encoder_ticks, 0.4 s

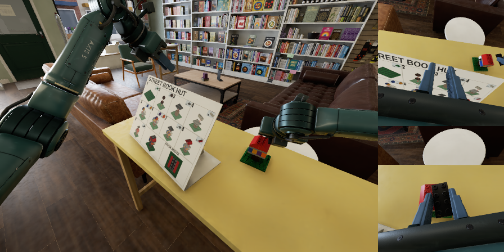R joints 108 53 -110 118 -129 80 94, 535 -274 143, 65 -28 -70, -40 -92 0, 31. L joints 87 16 -36 67 -114 91 -7, 640 84 341, 50 -50 -71, -72 -70 -1, 22. Torso joints 265. Base. Camera 118 2 453, 84 2 -55, 3 -100 0
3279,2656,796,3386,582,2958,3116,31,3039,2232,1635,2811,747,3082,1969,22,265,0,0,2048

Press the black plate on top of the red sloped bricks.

3238,2517,814,3309,607,3069,3261,0,3039,2232,1635,2811,747,3082,1969,22,265,0,0,2048
